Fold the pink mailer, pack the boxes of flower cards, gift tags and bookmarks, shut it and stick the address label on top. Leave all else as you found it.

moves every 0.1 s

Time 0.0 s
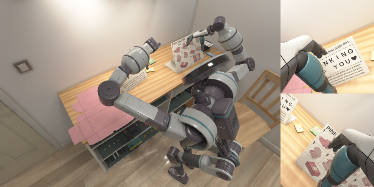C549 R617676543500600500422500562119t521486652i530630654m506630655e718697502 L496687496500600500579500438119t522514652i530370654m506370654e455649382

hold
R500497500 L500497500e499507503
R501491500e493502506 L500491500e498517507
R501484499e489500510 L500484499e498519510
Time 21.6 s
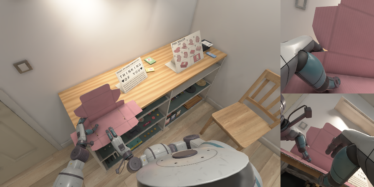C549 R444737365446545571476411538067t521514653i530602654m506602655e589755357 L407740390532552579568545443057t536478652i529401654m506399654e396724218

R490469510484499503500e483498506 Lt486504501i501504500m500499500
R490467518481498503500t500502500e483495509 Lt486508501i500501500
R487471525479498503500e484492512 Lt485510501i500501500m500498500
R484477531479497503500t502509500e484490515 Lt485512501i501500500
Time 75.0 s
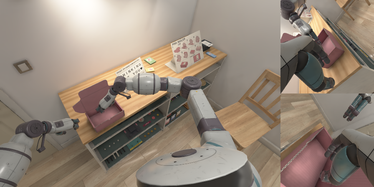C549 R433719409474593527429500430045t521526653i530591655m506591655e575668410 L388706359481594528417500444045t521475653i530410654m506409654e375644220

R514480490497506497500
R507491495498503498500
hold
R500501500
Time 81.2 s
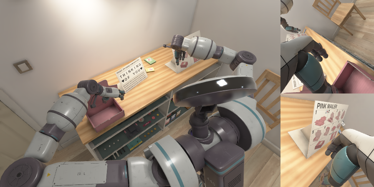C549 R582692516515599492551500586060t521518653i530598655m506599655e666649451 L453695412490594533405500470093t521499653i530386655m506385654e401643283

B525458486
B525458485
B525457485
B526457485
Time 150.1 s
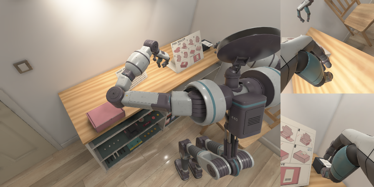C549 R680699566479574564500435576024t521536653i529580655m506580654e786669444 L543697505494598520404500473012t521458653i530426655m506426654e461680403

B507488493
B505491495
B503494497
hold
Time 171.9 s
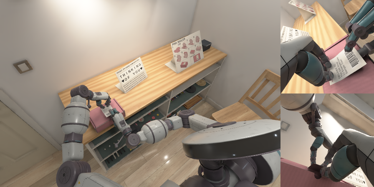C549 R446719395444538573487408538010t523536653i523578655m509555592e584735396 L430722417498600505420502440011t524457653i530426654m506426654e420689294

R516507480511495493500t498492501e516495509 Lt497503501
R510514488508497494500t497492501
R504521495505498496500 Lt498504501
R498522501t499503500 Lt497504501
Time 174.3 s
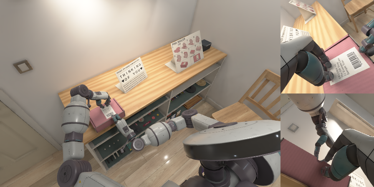C549 R449728392443534575479406527008t522538653i523578655m509555592e590736397 L429722418498600505420502439012t524458653i530426654m506426654e420689295

L496512503
L497512503t493506501
Lt491506501
hold
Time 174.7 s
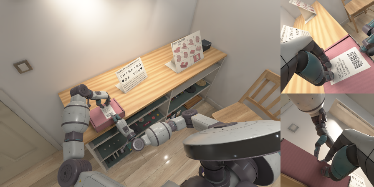C549 R449728392443534575479406527008t522538653i523578655m509555592e590736397 L429722418498600505421501439012t525458653i530426654m506426654e421689296

Lt490506501
L499511500500500500500t489506500
L501510498499500501500t489506500
L503509496499501502500t490506500
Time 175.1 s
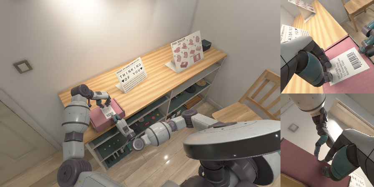C549 R449728392443534575479406527008t522538653i523578655m509555592e590736397 L430722418497600504421500439013t518459653i530427654m506426654e420689295

L504508494499501502500
L505508491
L506507489t500502501
L506507489t503500501i500497501
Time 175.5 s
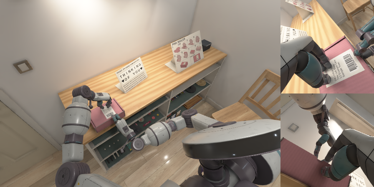C549 R449728392443534575479406527008t522538653i523578655m509555592e590736397 L432722415495600504420498439016t513463653i530428654m506426654e419689292

L505507492t505498501i500496502
L503507495t507498501
Lt507497501i501496502
Lt507497500i501495501
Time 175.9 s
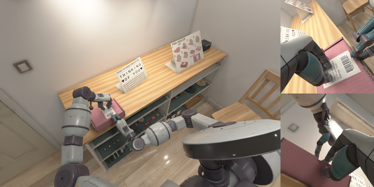C549 R449728392443534575479406527008t522538653i523578655m509555592e590736397 L433722413495600504420498439014t517461654i530428655m506426654e419690290

Lt506497500i501495501
L501508499t506497499
L504509496t506498499e498501494
L507510492t505498499i500496501
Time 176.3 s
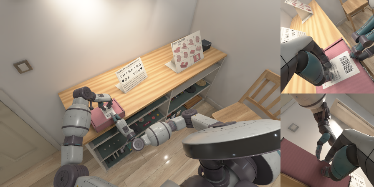C549 R449728392443534575479406527008t522538653i523578655m509555592e590736397 L434723412495600503420498440011t523458653i530427654m506426654e418690289

L509510488t501499500i500495502
L510510486i501494502
Rt499500500 L511510484t500501500
L511510483t500501500i501493502
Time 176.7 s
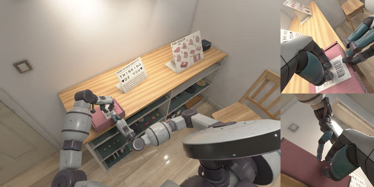C549 R449728392443534575479406527008t521538653i523578655m509555592e590736397 L438723407496600504421499439010t523457653i530427654m506426654e417691284

L511510484t499502500
L510510485
L510510486t499501500i501493502
L509510488t499502500i501491502m500498500
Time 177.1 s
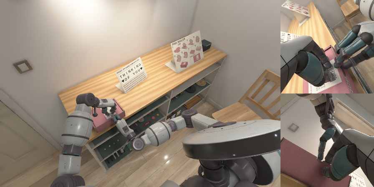C549 R449728392443534575479406527009t521538653i523578655m509555592e590736397 L442723401496600504421499439012t522459653i530427654m506426654e416692279

Lt499506500i501487502m500494500
L501509497499500499500t499510500i501482501m500491500
Rt500500499 L501508499t500512500i501478501m500491500
L501506499500500500500t500512500i501479501
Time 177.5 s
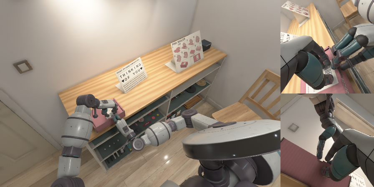C549 R449728392443534575479406527008t521538653i523578655m509555592e590736397 L443723400497600504421500439032t521467653i530414654m506416654e415693277

L500506500501500500500t500511501i500483501
hold
Rt500500501 L500508501t500501501
L499509501t501491499i499509499m500502499
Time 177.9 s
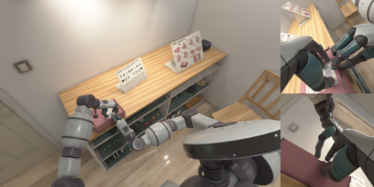C549 R449728392443534575479406527009t521537653i523578655m509555592e590736397 L443723400497600505421500439044t521472653i530402655m506415654e415693276

L496509504500501499500t502481496i499517498m500505498
L493509508t503471492i499523496m500508497
L492508513t502474493i500517497e502499509
L488507514t500491498i500509499m500502500
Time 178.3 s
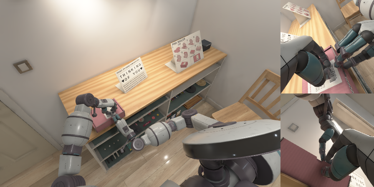C549 R449728392443534575479406527009t521538653i523578655m509555592e590736397 L441724403498600505420502440002t524445646i530424651m506422651e416693279

L487505514t498523507i500491504m500492503
L488505515i500486505
L487505516i500484504m500492502
L487507517t497515502i500488502m500498500
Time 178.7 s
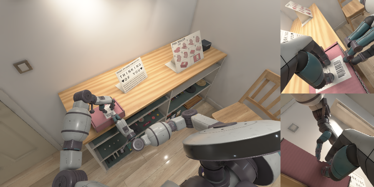C549 R449728392443534575479406527009t521538653i523578655m509555592e590736397 L437723409499600505420502440030t525464653i530414655m506414654e417692285

L486508518t496512501i500491501
L486508517t495510501
L487509516t495508501i500497501
L488509515i499500501
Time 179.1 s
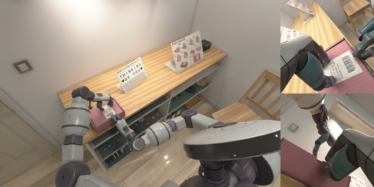C549 R449728392443534575479406527009t521538653i523578655m509555592e590736397 L432722415498600504420501440041t524472653i530407656m506414654e419690291

L489509514t493505501i500504500
L490509512t493503500i499505499
Lt493501500i499505499
L495510503t494499500i499506499
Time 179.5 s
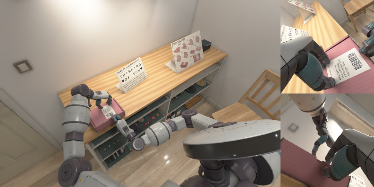C549 R449728392443534575479406527009t521538653i523578655m509555592e590736397 L430722418498600504420501440042t522475654i530411655m506414654e421689296

Lt494498500i500505499
Lt495497499i500505499
R500501500t501499500i500501500 L497510501t495497499
R506497495t500495500i499505500e502499501 L493509498500500500500i501500500
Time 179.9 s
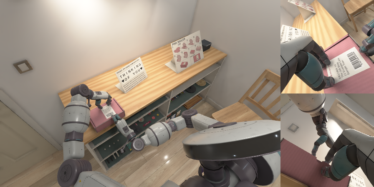C549 R450728392443534575479406527009t521537653i523579655m509555592e590736397 L429722418497600504420500439037t521472653i530415654m506414654e421689296

R514493489t500499500i499501500e506499502 L488509494t495497500i500499500
R520490490t500497500i499503500e513499503 L485509490
R524490495499500499500t500495500i499506500e518498505 L485509486499500501500t503499500
R526489504t500493500i499507500e523495508 L491509485499500502500t504501500i500506499
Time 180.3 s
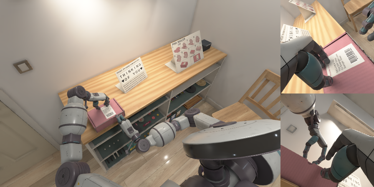C549 R459723388443535574479406528017t521532654i523585655m509555592e595735399 L425722414498600504421501439037t518469653i529409655m506414654e419689292

R527490510498501499500e526493510 L499510485t505501500i500507499
R528490514498501499500e528491511 L505510484t502501500i500508499
R529490515498500498500e530489511 L509509482i500506500e494502482
R528490515498500498500e532488511 L512509481i501504500
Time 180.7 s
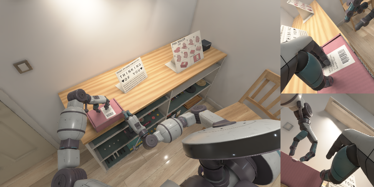C549 R471719394444538573477408530023t521528653i522588655m509555592e607732403 L428723408496600505421500439033t520469653i529418654m506414654e417690286

R528490516498500499500e532487510 L512509480t504501501i501501501
R529491516498501499500e532486509 L513509480i501498501
R529491516498501498500e532485509 L513509480i501496502
R528490515e532484508 L513510481i501495501
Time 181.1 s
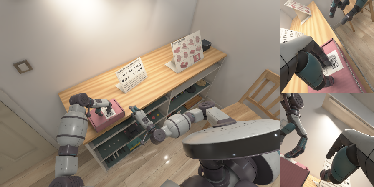C549 R483715400445541572475409533023t521528653i522588655m509555592e620726407 L433723401496600505421500439032t521470653i530420654m506414654e415691277

R527491515498500498500 L512510482t504501500i501494501
R524492514 L511510485i501493501
R520494511 L509509487i501493501
R511497507 L506509492i501493502
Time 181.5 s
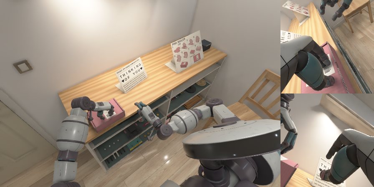C549 R493712405445543572474410534023t521528653i522588655m509555592e632720409 L437723395496600505421500439034t522470653i530417654m506414654e414692272

R503499503499500500500 Li501493502
Li501493502
L500509499t500500501
L500507499t500503501i501490502m500498501
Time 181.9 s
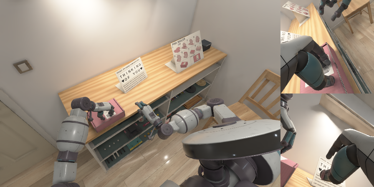C549 R493712405445544571474410535023t521528653i522588655m509555592e634719410 L437723395497600505421500439035t523470653i530416654m506414654e414692271

L500497499i501489501m500498500
L500485499t500504500i501489501
L496474497500500501500t499502500i500495501
L491470492501500502500t499500499i499504499
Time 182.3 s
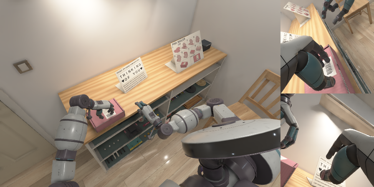C549 R493712405445544571474410535023t521528653i522588655m509555592e633719410 L436716394496600504421499439044t523473654i531405656m506412654e413690271

L481477482503500502500i499506499
L473486474504500503500e492491468
L465492467505500504500t499500500i500502500e492492460
L462494465506500504500e493492457
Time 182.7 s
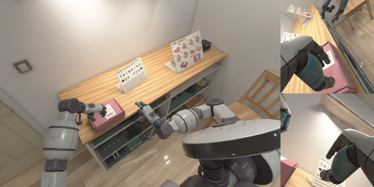C549 R492712405445544571474410535023t521528653i522588655m509555592e634719410 L424710383491599511421499439041t522473653i530411655m506412654e410686260

L462494464506500504500i500501500
L462494464506500504500
L462494465506501504500
L461495465505500504500
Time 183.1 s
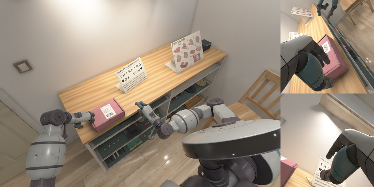C549 R493712405445544571474410535023t521528653i522588655m509555592e634719410 L408707369485597520420500440041t521473653i530412655m506412654e409684241

L462494465505500504500e501489461
R500500500 L464495467505500504500e502488462
L471495473504500504500
L480498481503500503500
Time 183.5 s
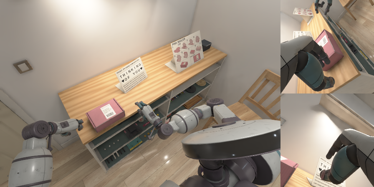C549 R493711405445544571474410535023t521528653i522588655m509555592e634719410 L394705356480594526420500440041t521473653i530412655m506412654e410680226

L490499491
L496499497
hold
hold
